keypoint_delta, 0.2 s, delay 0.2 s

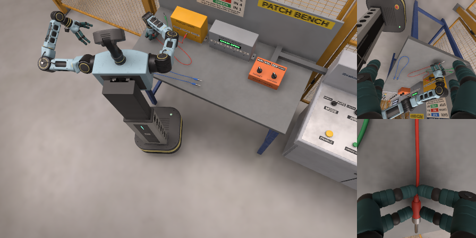R -404 1750 1316, 0 100 1, -71 0 -70, 0, tips 19 -6 110, 19 8 110, -19 12 108, -19 -13 109. L -799 1456 1155, 52 85 -1, 2 0 100, 112, tips 19 66 131, 19 -66 131, -19 -66 131, -19 66 131. Base. Camera 2659, -11 94 33, 99 12 0

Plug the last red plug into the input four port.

R500466499503500504497500497t500504497i500494496m500497498r500503498 L500500500t500500500i500500500m500500500r500500500 B500500500
